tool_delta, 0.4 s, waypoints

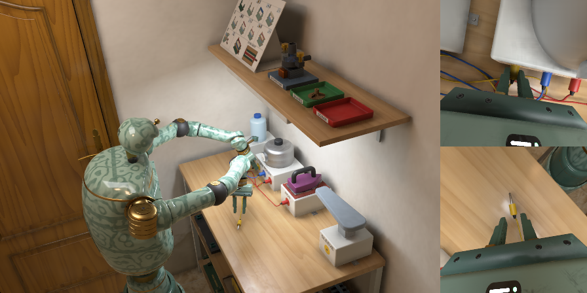R -26 1245 1479, -9 92 -39, -98 -1 20, 30. L 68 1254 1835, 39 91 14, 35 0 -94, 16. Base. Camera 2166, -5 52 85, 100 9 0

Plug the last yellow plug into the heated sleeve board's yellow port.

R499498500500500500500 L498500498500503500484 B501500499
